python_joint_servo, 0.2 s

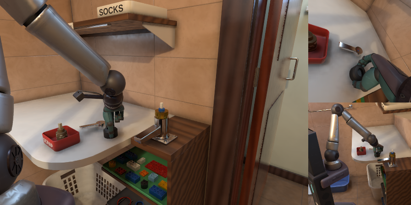R joints -19 27 -49 121 -96 -42 73, 478 -82 18, 0 0 -100, 95 30 0, 45, tips 15 16 124, 24 77 125, 6 76 125, -10 41 58, -21 40 53. Torso joints 567. Base. Camera -158 -273 327, 96 4 -29, 4 -100 -1
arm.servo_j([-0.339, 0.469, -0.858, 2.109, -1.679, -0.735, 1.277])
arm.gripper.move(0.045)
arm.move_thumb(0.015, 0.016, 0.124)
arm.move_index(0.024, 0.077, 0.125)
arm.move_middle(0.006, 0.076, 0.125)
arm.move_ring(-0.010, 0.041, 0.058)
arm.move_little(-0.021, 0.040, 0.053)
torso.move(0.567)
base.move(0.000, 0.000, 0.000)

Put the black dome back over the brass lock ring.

arm.servo_j([-0.351, 0.432, -0.892, 2.092, -1.759, -0.748, 1.340])
arm.gripper.move(0.030)
arm.move_thumb(0.018, 0.045, 0.117)
arm.move_index(0.023, 0.061, 0.123)
arm.move_middle(0.006, 0.061, 0.121)
arm.move_ring(-0.011, 0.042, 0.056)
arm.move_little(-0.021, 0.041, 0.051)
